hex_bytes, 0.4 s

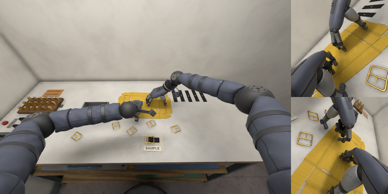R 73 556 472, 5 100 0, -100 5 4, 93, tips 15 -8 124, 21 101 125, 4 100 125, -12 102 122, -28 100 105. L -37 559 399, 1 100 7, -18 7 -98, 34, tips 15 -13 109, 15 -80 110, 7 -43 75, -10 -40 66, -22 -39 60. Base. Head 0 46. Camera 575, 0 72 69, 100 0 0

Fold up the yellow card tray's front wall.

7FC8078497F17F8800056800800800800800800800800800800800800800800800800800800800800800A63800800800800800800800800800800800800800800800800800800800800
